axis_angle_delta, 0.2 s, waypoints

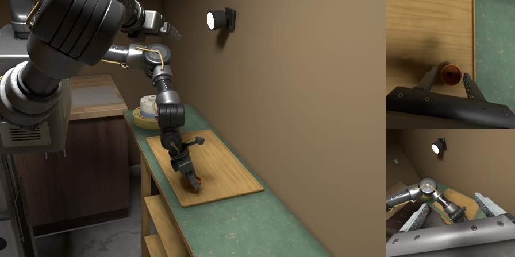R 395 -98 584, 57 66 -50, 78 -62 7, 110. L 546 -46 54, 45 -2 -89, -4 -100 0, 62. Base. Camera 254 -1030 797, 24 86 -46, 97 -23 6

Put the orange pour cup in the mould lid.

right position: 0.0 0.0 0.0
left position: 0.0 0.0 0.0; rotation: -1.00 -0.05 0.05 0.4; gripper: 4.1
base: 0.0 0.0 0.0
